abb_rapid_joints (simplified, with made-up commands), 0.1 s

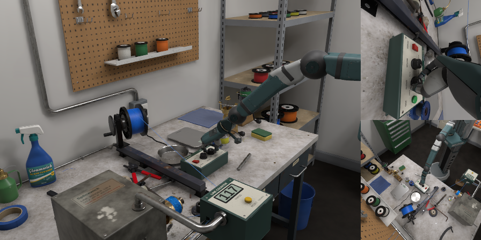R joints -39 81 55 2 -43, 644 455 878, 41 -19 -89, 31 95 -6, 11, tips 20 28 124, 16 64 125, 6 45 62. Torso joints 811. Base. Camera -544 971 1546, 88 -28 -37, -31 -95 -3
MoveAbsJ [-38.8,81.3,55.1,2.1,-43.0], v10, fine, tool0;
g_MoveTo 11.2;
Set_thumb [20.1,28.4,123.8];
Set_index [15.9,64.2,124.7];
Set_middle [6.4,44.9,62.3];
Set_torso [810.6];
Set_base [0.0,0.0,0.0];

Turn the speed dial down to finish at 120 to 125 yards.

MoveAbsJ [-38.9,81.1,57.1,-2.0,-48.8], v200, fine, tool0;
g_MoveTo 0.0;
Set_thumb [17.1,69.0,103.9];
Set_index [22.5,25.1,103.5];
Set_middle [6.5,44.9,62.2];
